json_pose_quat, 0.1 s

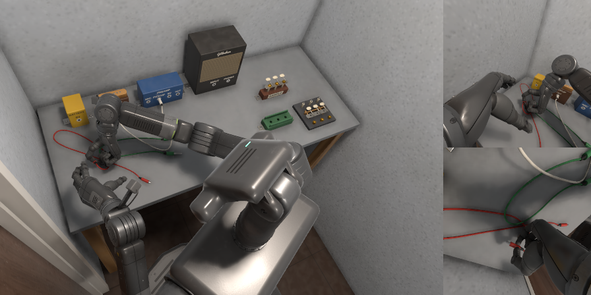R 530 -17 854, 14 81 -57, -42 -47 -77, 0, tips 17 35 106, 19 55 108, 7 45 62, -10 43 56, -22 42 51. L 424 15 976, 48 -63 -60, -87 -44 -23, 96, tips 15 12 123, 21 -106 124, 4 -106 125, -13 -107 122, -28 -104 102. Base. Camera 13 231 1854, 20 -50 -85, -79 -59 16
{"right": {"position": [0.530, -0.017, 0.854], "rotation": [0.462, -0.857, 0.224, 0.040], "gripper": 0.000, "thumb": [0.017, 0.035, 0.106], "index": [0.019, 0.055, 0.108], "middle": [0.007, 0.045, 0.062], "ring": [-0.010, 0.043, 0.056], "little": [-0.022, 0.042, 0.051]}, "left": {"position": [0.424, 0.015, 0.976], "rotation": [0.136, 0.736, -0.510, 0.423], "gripper": 0.096, "thumb": [0.015, 0.012, 0.123], "index": [0.021, -0.106, 0.124], "middle": [0.004, -0.106, 0.125], "ring": [-0.013, -0.107, 0.122], "little": [-0.028, -0.104, 0.102]}, "base": [0.000, 0.000, 0.000]}

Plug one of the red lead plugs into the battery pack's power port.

{"right": {"position": [0.524, -0.015, 0.854], "rotation": [0.465, -0.855, 0.224, 0.051], "thumb": [0.017, 0.042, 0.102], "index": [0.020, 0.048, 0.104], "ring": [-0.011, 0.043, 0.055], "little": [-0.021, 0.041, 0.051]}}
